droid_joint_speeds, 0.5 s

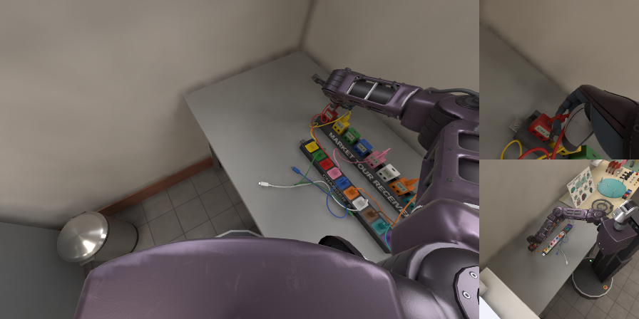R joints 77 45 -103 75 42 -72 110, 590 -348 905, 8 -4 -100, 48 -88 7, 0, tips 14 28 91, 16 43 93, 5 37 53, -8 36 47, -18 35 43. Torso joints 732. Base. Head 0 63. Camera 114 -3 1433, 45 0 -89, 0 -100 0

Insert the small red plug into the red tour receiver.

[-0.02, -0.01, 0.00, -0.02, 0.00, 0.01, 0.01, 1.00, 0.000, 0.000, 0.000, 0.000, 0.000, 0.000, 0.000, 0.000, 0.000, 0.000, 0.000, 0.000, 0.000, 0.000, 0.000, 0.000, 0.000, 0.000, 0.000, 0.00, 0.00]
